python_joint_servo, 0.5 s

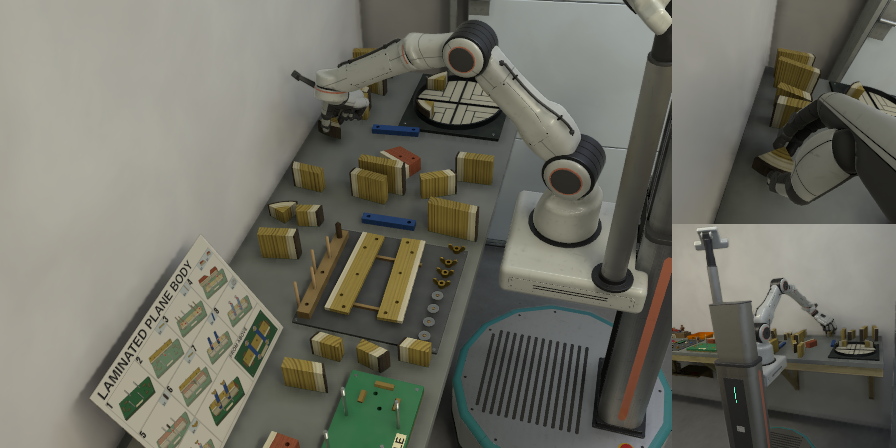R joints 11 40 81 -67 62 113, 755 -274 916, 35 -8 -93, -24 -97 0, 34, tips 22 38 176, 34 93 178, 9 94 178, -14 57 87, -30 57 78. Torso joints 496. Base. Camera 51 1382 2164, 30 -67 -68, -94 -32 -9
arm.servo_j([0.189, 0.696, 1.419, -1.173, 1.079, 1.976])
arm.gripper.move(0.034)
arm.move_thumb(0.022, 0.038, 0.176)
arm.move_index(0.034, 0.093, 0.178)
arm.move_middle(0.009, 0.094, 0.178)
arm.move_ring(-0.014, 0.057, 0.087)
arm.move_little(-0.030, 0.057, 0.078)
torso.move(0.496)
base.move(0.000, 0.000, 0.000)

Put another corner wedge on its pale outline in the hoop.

arm.servo_j([0.311, 0.378, 1.750, -1.114, 0.819, 1.833])
arm.gripper.move(0.019)
arm.move_thumb(0.022, 0.048, 0.174)
arm.move_index(0.033, 0.087, 0.177)
arm.move_middle(0.009, 0.088, 0.176)
arm.move_ring(-0.014, 0.058, 0.082)
arm.move_little(-0.030, 0.059, 0.072)
